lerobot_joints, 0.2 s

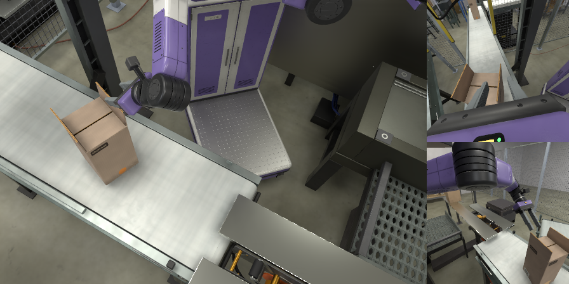R joints 110 104 -106 99 -116 104 125, 365 -602 412, -60 -45 -66, -64 77 5, 50. Torso joints 543. Camera 937 -554 1158, -43 20 -88, 29 96 8
{"j1.pos": 109.9, "j2.pos": 103.7, "j3.pos": -106.4, "j4.pos": 98.8, "j5.pos": -115.9, "j6.pos": 103.7, "j7.pos": 125.4, "grip.pos": 45, "t1.pos": 542.7}

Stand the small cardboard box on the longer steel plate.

{"j1.pos": 106.5, "j2.pos": 104.1, "j3.pos": -109.9, "j4.pos": 91.2, "j5.pos": -112.0, "j6.pos": 103.6, "j7.pos": 130.7, "grip.pos": 45, "t1.pos": 543.0}
